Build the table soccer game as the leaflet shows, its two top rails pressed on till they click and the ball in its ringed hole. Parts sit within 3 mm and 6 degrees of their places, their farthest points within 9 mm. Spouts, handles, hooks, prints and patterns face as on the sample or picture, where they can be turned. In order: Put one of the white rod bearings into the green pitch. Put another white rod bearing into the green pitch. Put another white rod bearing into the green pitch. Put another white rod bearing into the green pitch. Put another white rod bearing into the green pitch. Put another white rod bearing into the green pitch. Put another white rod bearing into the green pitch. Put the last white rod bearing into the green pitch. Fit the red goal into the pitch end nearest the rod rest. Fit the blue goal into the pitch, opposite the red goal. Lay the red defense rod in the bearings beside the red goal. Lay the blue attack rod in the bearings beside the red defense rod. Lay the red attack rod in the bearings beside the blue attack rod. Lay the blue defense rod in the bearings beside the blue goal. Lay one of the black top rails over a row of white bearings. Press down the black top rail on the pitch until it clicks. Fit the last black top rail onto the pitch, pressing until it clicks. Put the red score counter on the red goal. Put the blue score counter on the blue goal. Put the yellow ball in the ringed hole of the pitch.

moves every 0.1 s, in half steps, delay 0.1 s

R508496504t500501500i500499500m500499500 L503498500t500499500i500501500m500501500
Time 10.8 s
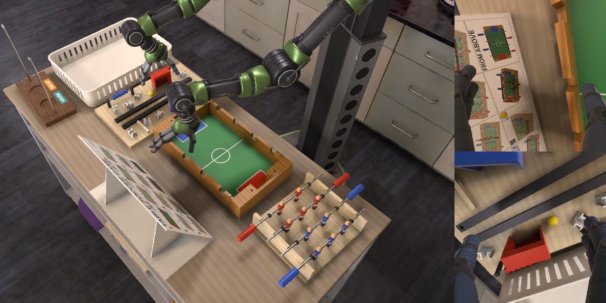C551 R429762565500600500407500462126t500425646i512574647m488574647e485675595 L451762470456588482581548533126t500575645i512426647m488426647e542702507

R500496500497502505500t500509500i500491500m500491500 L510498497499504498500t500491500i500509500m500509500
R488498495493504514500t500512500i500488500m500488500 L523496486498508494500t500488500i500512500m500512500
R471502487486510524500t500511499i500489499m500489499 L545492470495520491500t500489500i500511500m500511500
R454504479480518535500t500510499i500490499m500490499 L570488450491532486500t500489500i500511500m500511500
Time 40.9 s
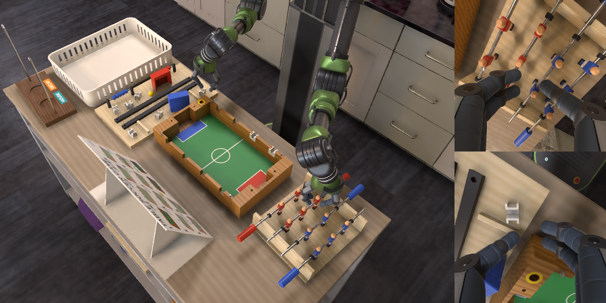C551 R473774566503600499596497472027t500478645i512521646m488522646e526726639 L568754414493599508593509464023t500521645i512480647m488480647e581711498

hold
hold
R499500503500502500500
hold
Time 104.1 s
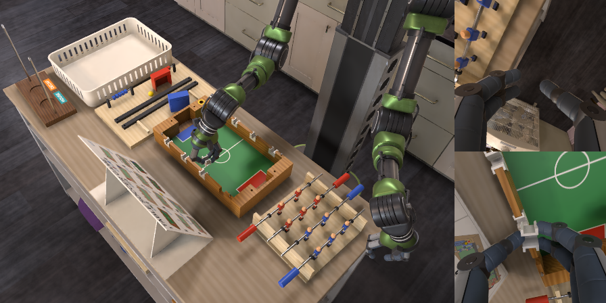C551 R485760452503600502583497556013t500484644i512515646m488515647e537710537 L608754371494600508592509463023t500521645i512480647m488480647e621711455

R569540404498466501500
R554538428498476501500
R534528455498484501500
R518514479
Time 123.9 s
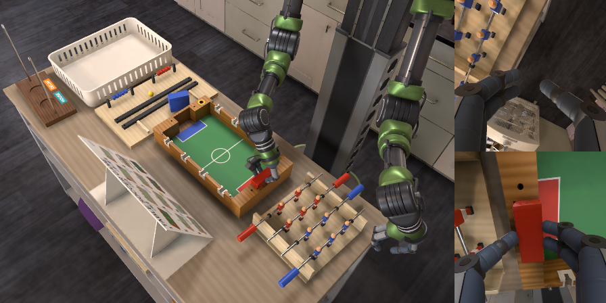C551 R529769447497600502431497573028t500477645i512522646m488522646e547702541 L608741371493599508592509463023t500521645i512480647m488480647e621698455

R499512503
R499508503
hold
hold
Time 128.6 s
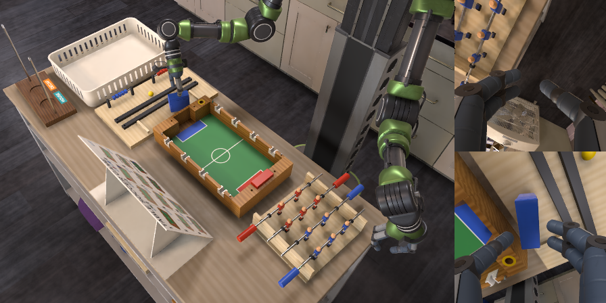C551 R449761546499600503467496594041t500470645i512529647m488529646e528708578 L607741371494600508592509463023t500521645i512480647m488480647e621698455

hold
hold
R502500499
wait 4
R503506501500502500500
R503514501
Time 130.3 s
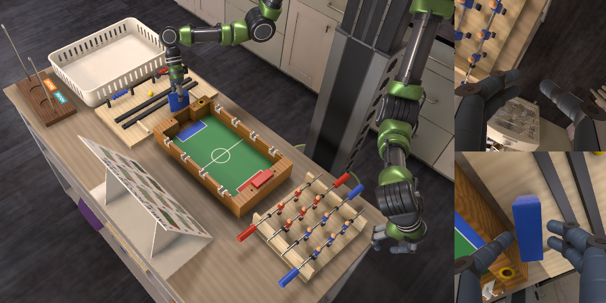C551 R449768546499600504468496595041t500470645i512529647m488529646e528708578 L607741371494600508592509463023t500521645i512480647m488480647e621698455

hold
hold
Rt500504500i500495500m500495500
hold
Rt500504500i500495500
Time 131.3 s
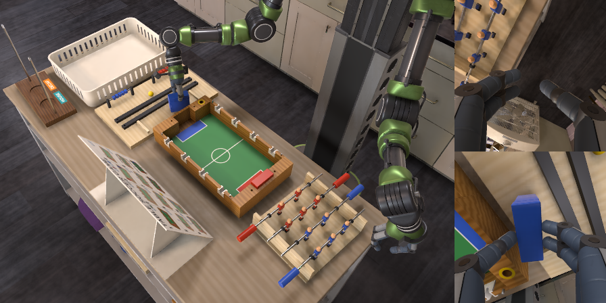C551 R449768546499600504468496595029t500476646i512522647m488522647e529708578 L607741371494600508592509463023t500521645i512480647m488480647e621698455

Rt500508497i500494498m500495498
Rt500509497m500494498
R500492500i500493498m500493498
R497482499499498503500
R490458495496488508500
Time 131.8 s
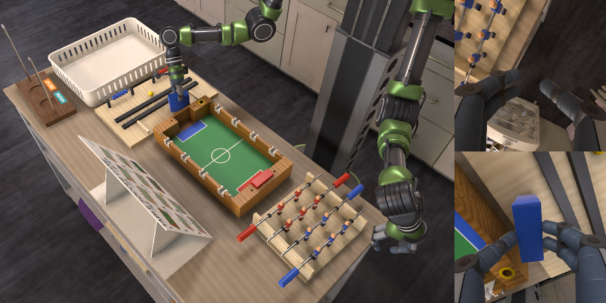C551 R449768546499600503468496595028t500477645i512522647m488522646e529708578 L607741371494600508592509463023t500521645i512480647m488480647e621698455

R479432488495474516500
R466412480494458525500
R453402471494446533500
R445406466497436541500
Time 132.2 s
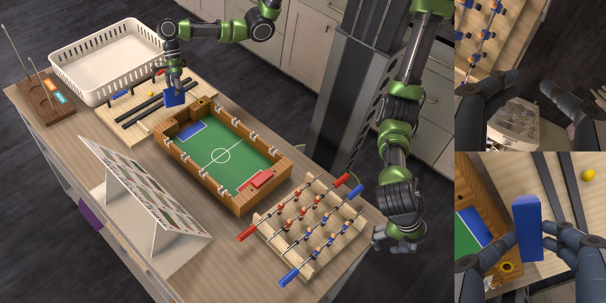C551 R443756543486599499451494587028t500477645i512522647m488522646e527707577 L607741371494600508592509463023t500521645i512480647m488480647e621698455

R441418462498432545500
R443436460502430546500
R447456460507430546500
R452470461512430544500
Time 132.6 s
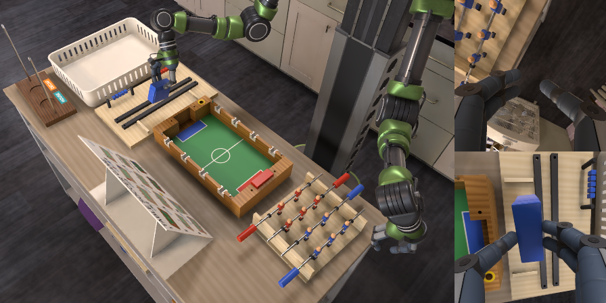C551 R432744535461591488423475558028t500477645i512522647m488522646e522705575 L607741371494600508592509463023t500521645i512480647m488480647e621698455

R458484461516428541500
R467492464523428537500
R474498466528428533500
R483500468531428532500
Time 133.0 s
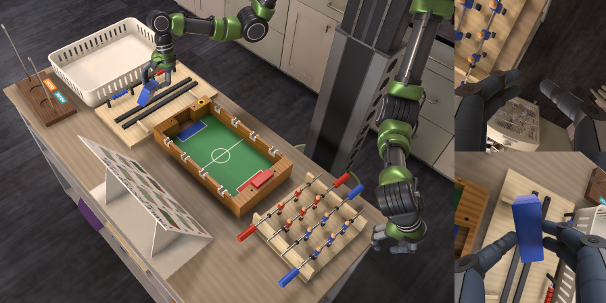C551 R426742530450585482414455525028t500477645i512521647m488522646e520704571 L607741371494600508592509463023t500521645i512480647m488480647e621698455

R488500470535428529500
R493498471536428526500
R498496473540428525500
R503498476541430522500
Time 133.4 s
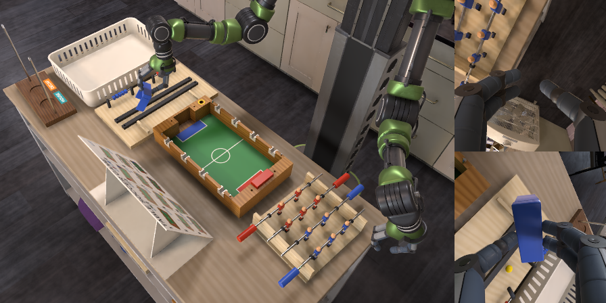C551 R424742525446581477421441480028t500477645i512521647m488522646e519703567 L607741371494600508592509463023t500521645i512480647m488480647e622698455

R509498476542430520500
R514496479544430517500
R520496483544430513500
R528496489545430508500
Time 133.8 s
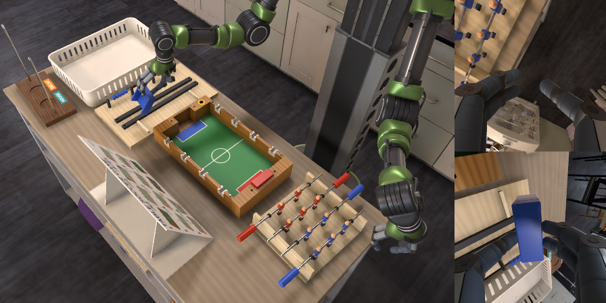C551 R426742521447581475444444439028t500477645i512521647m488522646e521703564 L607741371494600508592509463023t500521645i512480647m488480647e622698455

R538498494547430502500
R544498498547430495500
R548500499546428491500
R552500504542428488500
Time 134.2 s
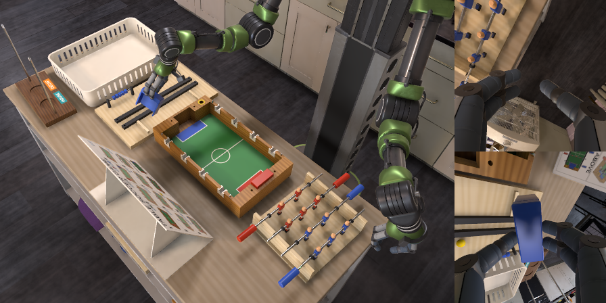C551 R433742520457588477474464410028t500477645i512521647m488522646e524703562 L607741371494600508592509463023t500521645i512480647m488480647e622698455

R558502509541430483500
R561504512539430479500
R561506514538428475500
R559512512534426474500
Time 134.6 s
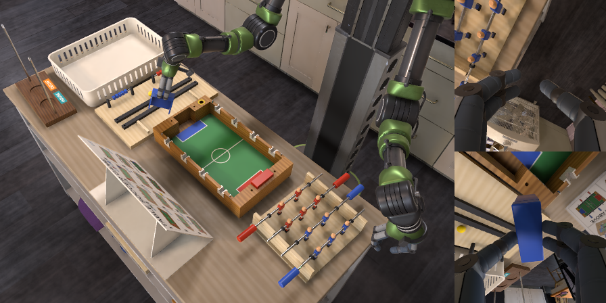C551 R442743521475596484510486401028t500477645i512521647m488522646e527705561 L607741371494600508592509463023t500521645i512480647m488480647e622698455

R556520511530424475500
R554530510526424477500
R551538509522426478500
R543538509517434480500
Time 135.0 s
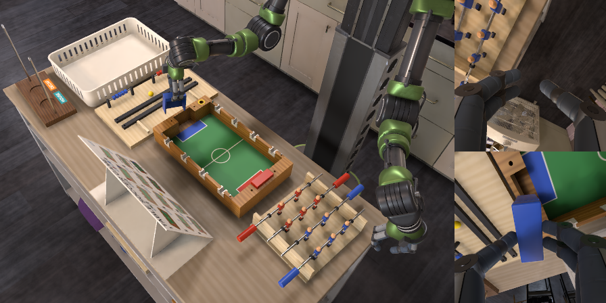C551 R451747522493600493549497413028t500477645i512522647m488522646e532707563 L607741371494600508592509463023t500521645i512480647m488480647e622698455

R534532508511450484500
R521520506507466489500
R512512504
hold
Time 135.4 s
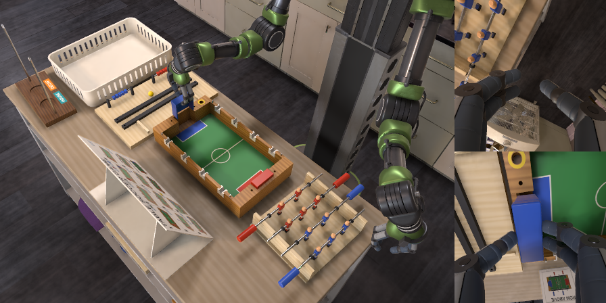C551 R456752523502600498568497427028t500477645i512522647m488522646e534708564 L608741371494599508592509463023t500521645i512480647m488480647e621698455

hold
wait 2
R501498502499500498500
R499500503
R497504503501500496500
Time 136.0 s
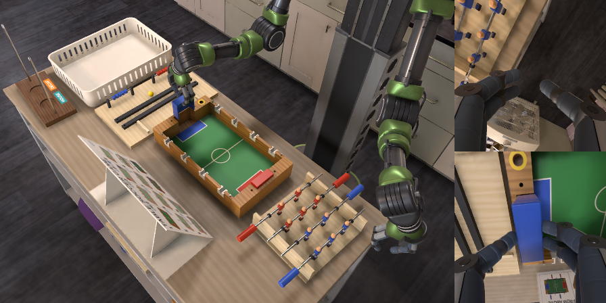C551 R456752523503600498569497428028t500477645i512522647m488522646e534708564 L607741371494600508592509463023t500521645i512480647m488480647e621698455

R497508505
R499512504499500498500
R501512504
R501514502
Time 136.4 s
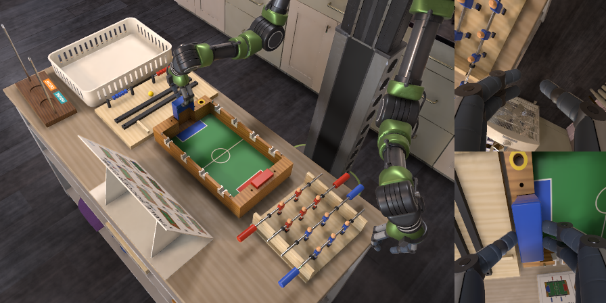C551 R456754524504600498569496428028t500477645i512522647m488522646e534708564 L607741371494600508592509463023t500521645i512480647m488480647e621698455

R501514502
R501514502
R501514502
R501514502
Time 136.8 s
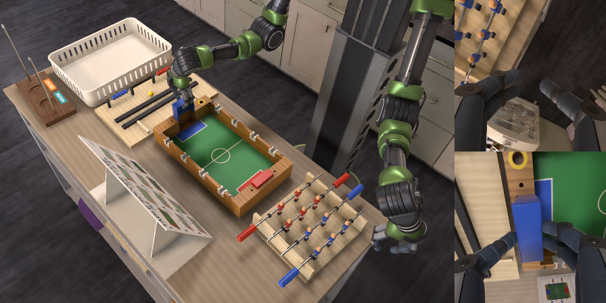C551 R456756523504600498569496428028t500477645i512522647m488522646e534708564 L607741371494599508592509463023t500521645i512480647m488480647e621698455

R501514502
R501514504
R501514504i500492497
R501514504
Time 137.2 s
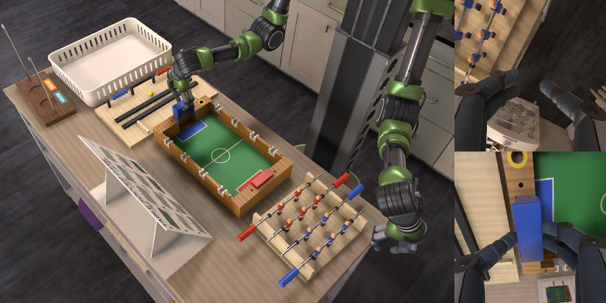C551 R456759524504600498569496428027t500477645i512521646m488522646e534708564 L607741371494599508592509463023t500521645i512480647m488480647e621698455

R501514502
R501514502
R501514502
R501514502
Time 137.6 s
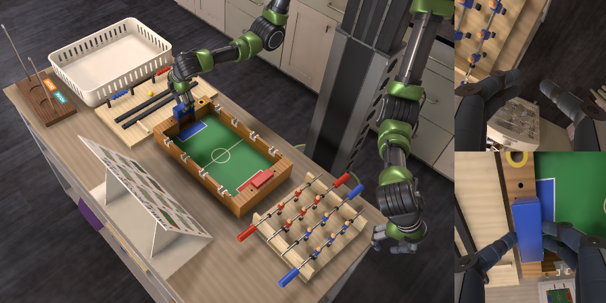C551 R456762524504600498569496427027t500477645i512521646m488522646e534708564 L607741371494600508592509463023t500521645i512480647m488480647e621698455

R501514502
R501514502
R501514502
R501514502
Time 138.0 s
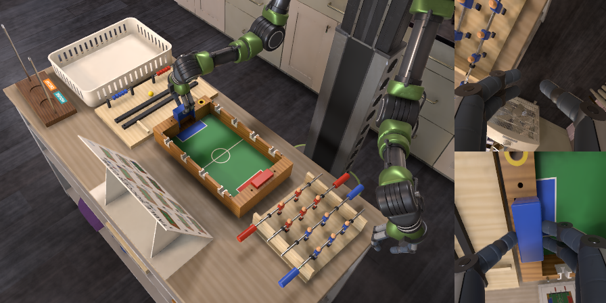C551 R456764523504600498569496428027t500477645i512521646m488521646e534708564 L607741371494600508592509463023t500521645i512480647m488480647e621698455

R501512502
R501512502
R501514504
R501514504
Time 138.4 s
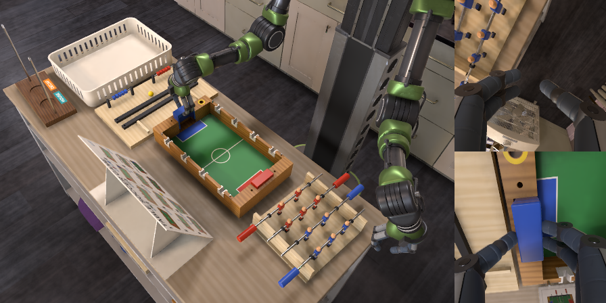C551 R455766523504600498569496428027t500477645i512521646m488522646e534708564 L607741371494600508592509463023t500521645i512480647m488480647e621698455

R501514504
R501514502
R501514502
R501514502
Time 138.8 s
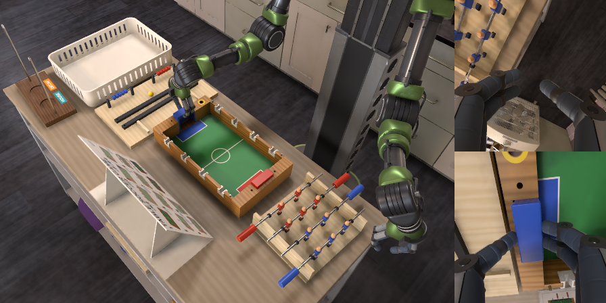C551 R455769524504600498569496428027t500477645i512521646m488521646e534708564 L607741371494600508592509463023t500521645i512480647m488480647e621698455

R503512501
hold
hold
hold
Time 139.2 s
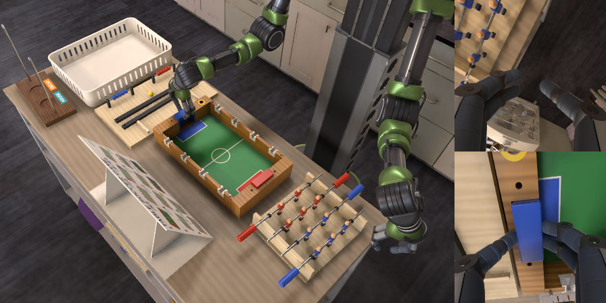C551 R456771523504600498569496427027t500477645i512521646m488521646e534708564 L607741371494600508592509463023t500521645i512480647m488480647e621698455

Rt500506499i500494499m500495499
Rt500502500i500498500m500498500
Rt500499500i500501500m500501500
Rt500498500i500502500m500502500
Rt500496500i500503500m500503500
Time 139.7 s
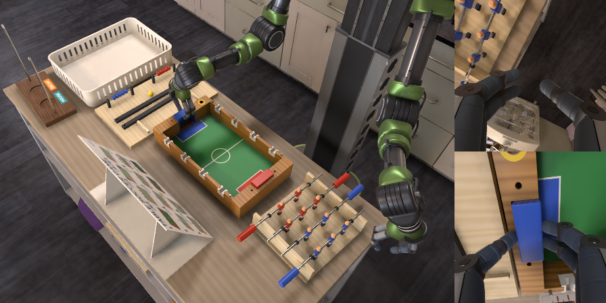C551 R456770523504600498569496428030t500476645i512523647m488523647e534708564 L608741371493599508592509463023t500521645i512480647m488480647e622698455

Rt500496500m500503500
R499500504t500496500i500502499
hold
Rt500497501 L497498505
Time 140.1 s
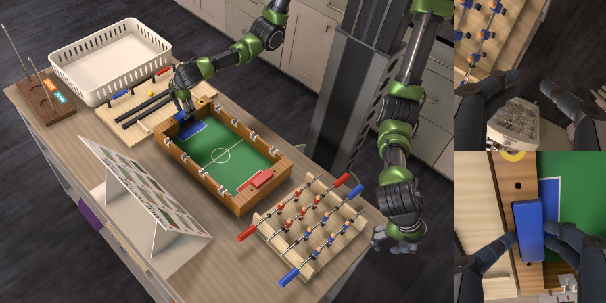C551 R456771523504600498569496428035t500473645i512525646m488526647e534708564 L608741371493599508592509463023t500521645i512480647m488480647e621698455

R501492502t500499500i500502500m500501499 L488502514500502500500
R501480502m500501500 L471508526500506500500
R498456501500502500500 L445520550498510501500
R494432502501504502500m500501500 L418528571498516501500
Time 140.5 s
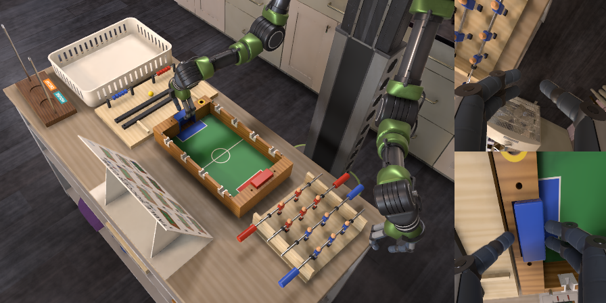C551 R456769524504600498569496428038t500471645i512527646m488527646e534708564 L605742373494600508592509461023t500521645i512480647m488480647e620700458

R489406499501508502500t500500501 L398536588499520503500
R485390501501512502500 L388538596499522503500
R483384499501514502500 L382542597499524503500
R483388499501514502500 L381542600499526503500
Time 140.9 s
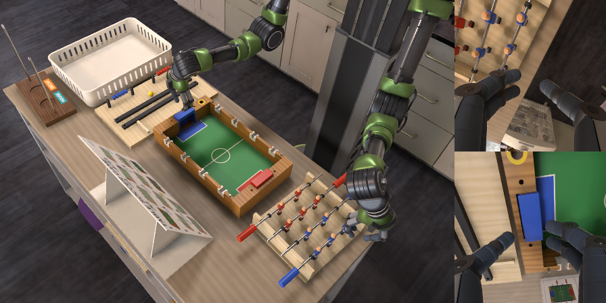C551 R454754523503600498565497424039t500471646i512527646m488527646e532707563 L588748387494600507587509451023t500521645i512480647m488480647e617704468

R487408498501512502500 L383542599499526503500
R492434501500510500500 L383542599499526503500
R496462501 L383542599499528504500
L383542599499528504500
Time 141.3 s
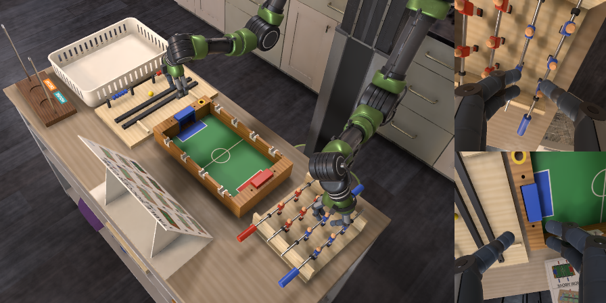C551 R451740523502600498560497420039t500471646i512527646m488527646e528705560 L566756404494600507578509437023t500521645i512480647m488480647e613706477

R501492502 L387542598499526504500
L393538590499524503500
L413530575499520503500
L436520555499516503500
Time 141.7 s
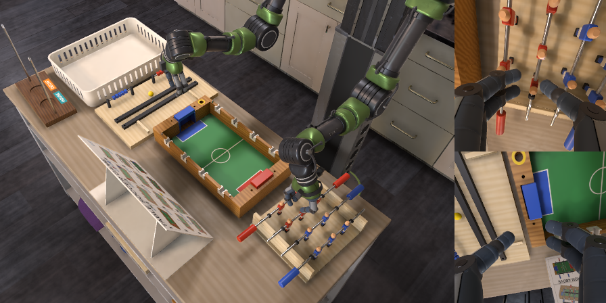C551 R451739523502600498559497420039t500471646i512527646m488527646e528704560 L549763419494600507568509427023t500521645i512480647m488480647e608706482

L464512533
hold
hold
hold
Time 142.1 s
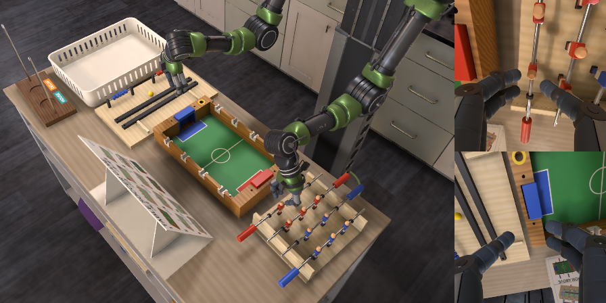C551 R451739523502600498560497420039t500471646i512527646m488527646e528704560 L544764423494600507565510425023t500521645i512480647m488480647e607706483

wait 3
L503498501
hold
hold
R504510501500498500500
R508526499500496500500 L503498501
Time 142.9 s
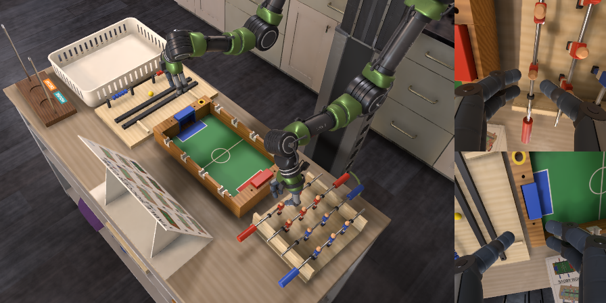C551 R451739523502600498560497420039t500471646i512527646m488527646e528704560 L544764423493600507565510424023t500521645i512480647m488480647e607706483

R515556499500492500500
R521580499498488501500
R528598501498484501500
R528600501498484501500
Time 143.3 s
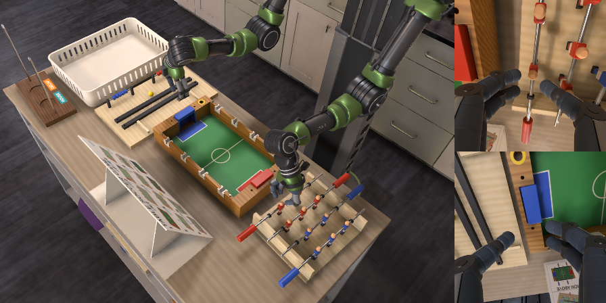C551 R453748523502600498563497423039t500471646i512527646m488527646e532707562 L544764423493600507565510424023t500521645i512480647m488480647e607706483

R523584501498486501500
R517560501499490503500
R511536501
R506516500
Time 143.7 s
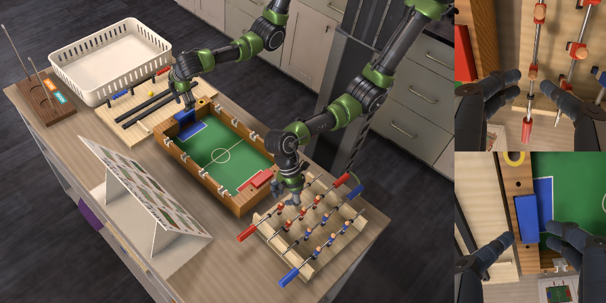C551 R456761523502600498569497428039t500471646i512527646m488527646e536708565 L544764423493600507565510424023t500521645i512480647m488480647e607706483

hold
hold
L503498501
hold
R503502501
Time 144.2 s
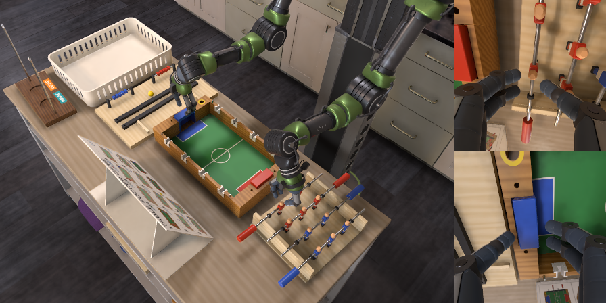C551 R457763523502600498569497428039t500471646i512527646m488527646e536709565 L544764423493600507565510424023t500521645i512480647m488480647e607706483

R501508504499500498500
R501520504
R499530504499498498500
R501534504
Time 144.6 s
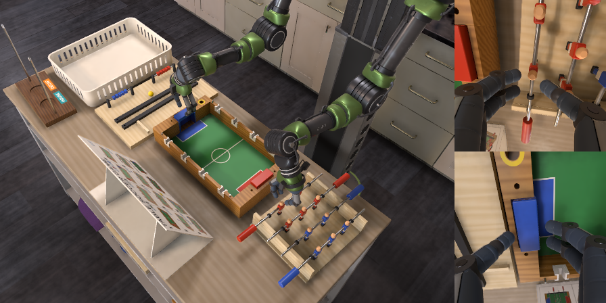C551 R457766523503600497570496428039t500471646i512527646m488527646e536709565 L544764423493600507565510424023t500521645i512480647m488480647e607706483

R501532504
R503522501
R503512501
hold
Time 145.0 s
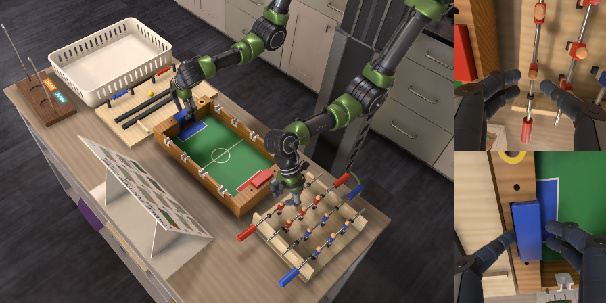C551 R457770523503600497570496429039t500471646i512527646m488527646e536709565 L544764423493600507565510424023t500521645i512480647m488480647e607706483

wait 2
Rt500505499i500497500m500496500
Ri500496500
Rt500505500m500496500
Rt500504500i500496500m500496500
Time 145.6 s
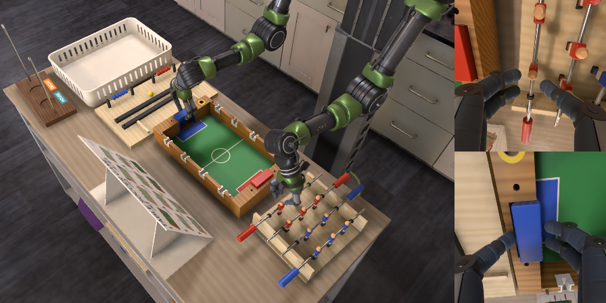C551 R457770523503600497570496429032t500475645i512524646m488524646e536709565 L544764423493600507565510424023t500521645i512480647m488480647e607706483

Rt500504500i500496500m500496500
Rt500501500i500500501m500499500
Rt500504498i500498499m500498499
Rt500507497i500495498m500495498
Rt500508497i500494498m500494498
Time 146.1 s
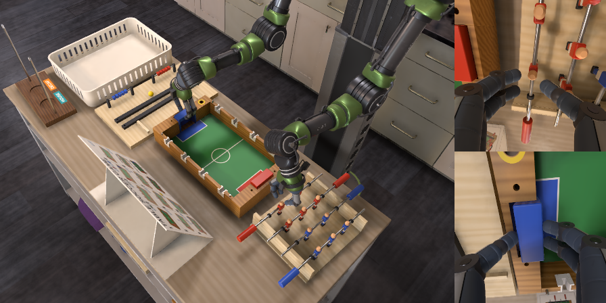C551 R457770523503600497570496429028t500478645i512523646m488523646e536709565 L544764423493600507565510424023t500521645i512480647m488480647e607706483

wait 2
R501498504
R497498505
R496498508
R496498506
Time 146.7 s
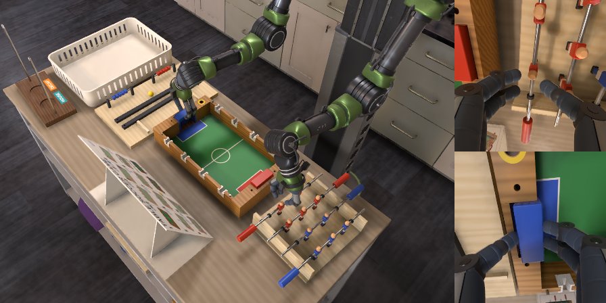C551 R456770524503600497570496429028t500478644i512523646m488523646e536709565 L544764423493600507565510424023t500521645i512480647m488480647e607706483

hold
hold
hold
Rt500505499i500495499m500495499
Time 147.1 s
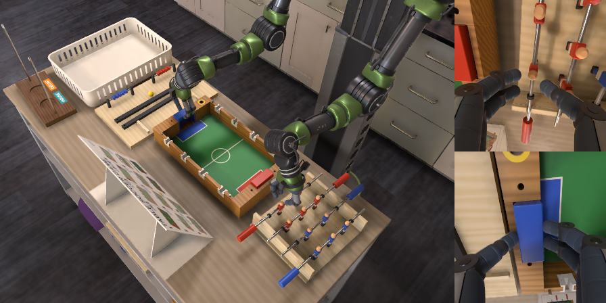C551 R456770524503600497570496429028t500478644i512523646m488523646e535708565 L544764423493600507565510424023t500521645i512480647m488480647e607706483

Rt500502500i500498500m500498500
Rt500499500i500501500m500501500
Rt500498500i500502500m500502500
Rt500497500i500504500m500504500
Rt500496500i500505500m500505500
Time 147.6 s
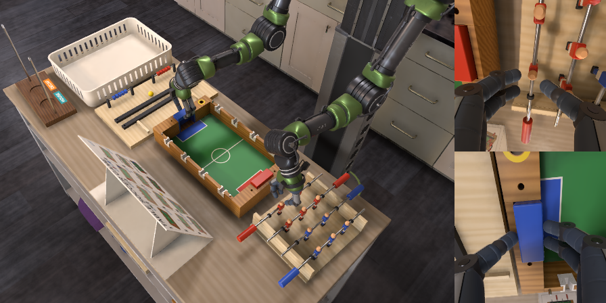C551 R456770524503600497570496429033t500475645i512525646m488525646e535708565 L544764423493600507565510424023t500521645i512480647m488480647e607706483

Rt500495500
Rt500496500m500503500
Rt500497500
Ri500501500
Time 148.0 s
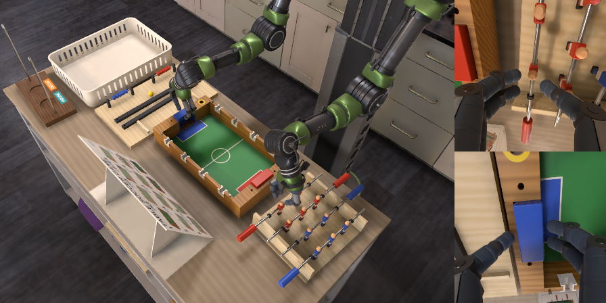C551 R456770524503600497570496429043t500470645i512529646m488529647e535708565 L544764423493600507565510424023t500521645i512480647m488480647e607706483

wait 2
R503490501
R503478501
R501460502
R499442504
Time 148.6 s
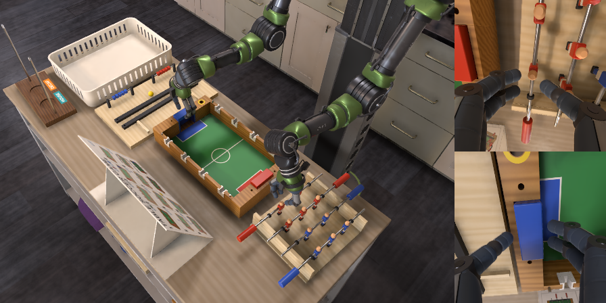C551 R456768524503600497570496429043t500470645i512530646m488529647e536709565 L544764423493600507565510424023t500521645i512480647m488480647e607706483

R490424509500504500500
R478414518500510500500
R462410525501516502500
R450414533503520501500
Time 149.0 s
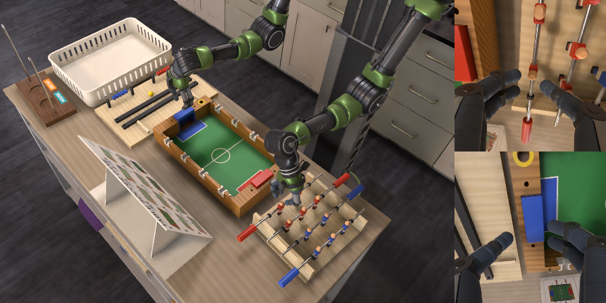C551 R453755526502600497567496426043t500470645i512530646m488529647e533708565 L544764423493600507565510424023t500521645i512480647m488480647e607706483

R451430531503518501500
R463448527502514499500
R478470518500510500500
hold
